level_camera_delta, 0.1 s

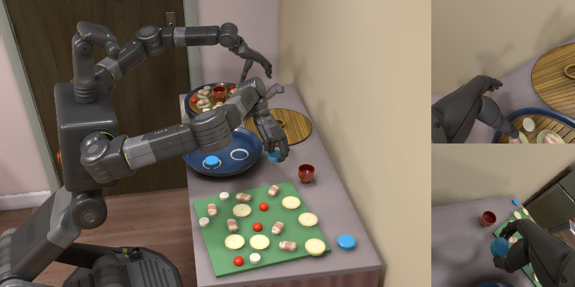R 145 971 1295, 0 100 0, 55 0 -84, 44, tips 16 18 124, 24 77 125, 7 77 125, -10 42 56, -22 42 51. L 113 947 1768, 0 100 0, -95 0 -31, 96, tips 15 12 123, 21 -106 124, 4 -106 125, -13 -107 122, -28 -104 102. Base. Camera 1063, -3 58 81, 100 5 0

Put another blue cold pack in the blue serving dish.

R460499541499506501485t501511498i499495499m500495499r500500501l501499501 L500499500500500500500 B500500500
